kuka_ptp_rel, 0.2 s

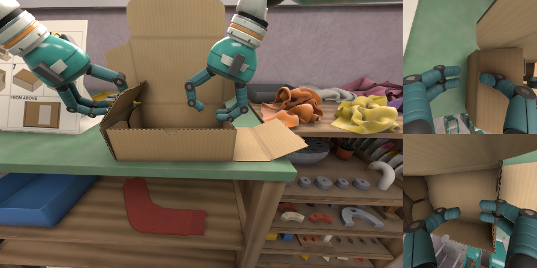R joints 84 45 -64 95 -96 71 -22, 511 -16 918, 12 36 -93, -1 -93 -36, 29, tips 0 -24 129, 12 23 131, -12 23 131. L joints 97 80 -96 116 -108 34 -14, 528 197 932, 48 -36 -80, 0 -91 41, 30, tips 0 24 129, 12 -23 131, -12 -23 131. Torso joints 464. Base. Head 0 29. Camera 197 0 1039, 88 0 -48, 0 -100 0

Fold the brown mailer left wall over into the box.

R: GRIP(32.3)
L: PTP_REL {A1 -4.68, A2 -3.65, A3 3.63, A4 2.60, A5 -17.14, A6 2.80, A7 16.09}
L: GRIP(30.5)
